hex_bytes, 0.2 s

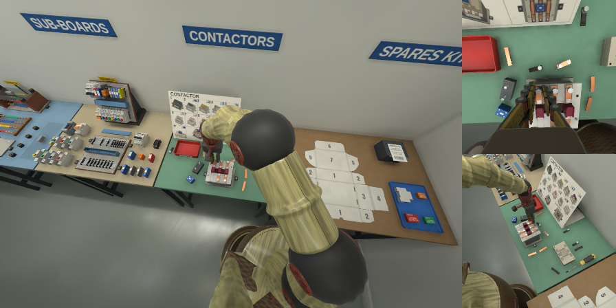R -86 826 409, 0 100 0, 99 0 -14, 17. Camera 933, 0 88 47, 100 0 0

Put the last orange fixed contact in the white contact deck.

7FC8047D2800800800DE9
